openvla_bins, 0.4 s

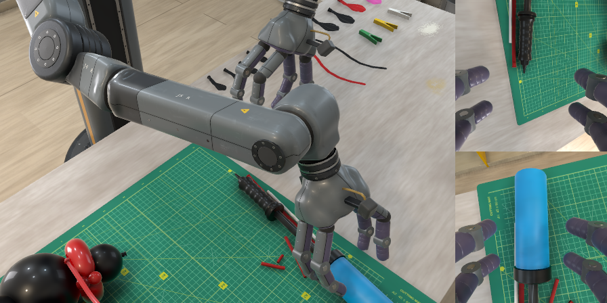R 199 180 746, 35 86 38, -80 48 -35, 75, tips 22 -47 176, 22 48 176, -22 48 176, -22 -48 176. L 75 -88 890, -28 90 34, -70 5 -71, 93, tips 22 56 176, 22 -56 176, -22 -56 176, -22 56 176. Camera 757, 0 -69 -72

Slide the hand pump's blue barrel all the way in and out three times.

141 160 141 128 128 128 82 128 138 126 128 115 125 128 115 125 128 141 125 128 128 128 128 128 128 157 128 128 128 128 128 128 128 128 128 128 128 128
